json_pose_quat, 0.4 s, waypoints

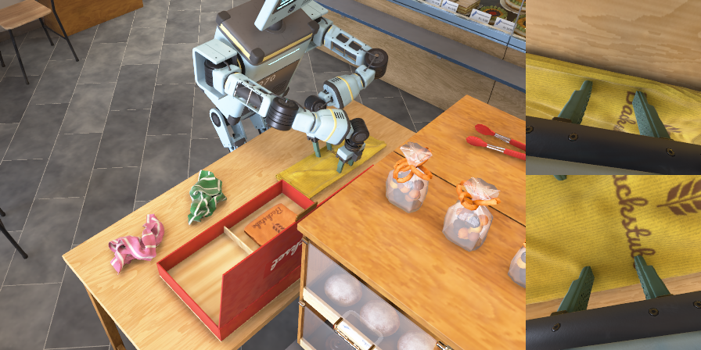R 512 -1 20, -18 -1 -98, 4 100 -1, 56. L 388 7 20, 30 -1 -95, 4 100 1, 56. Base. Camera 1416 -1251 1433, -54 48 -69, 68 73 -2
{"right": {"position": [0.512, -0.001, 0.020], "rotation": [0.089, -0.021, -0.996, 0.005], "gripper": 0.056}, "left": {"position": [0.388, 0.007, 0.020], "rotation": [0.151, 0.019, 0.988, 0.000], "gripper": 0.056}, "base": [0.000, 0.000, 0.000]}

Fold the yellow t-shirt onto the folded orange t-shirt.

{"right": {"position": [0.510, -0.001, 0.013]}, "left": {"position": [0.391, 0.007, 0.016]}}
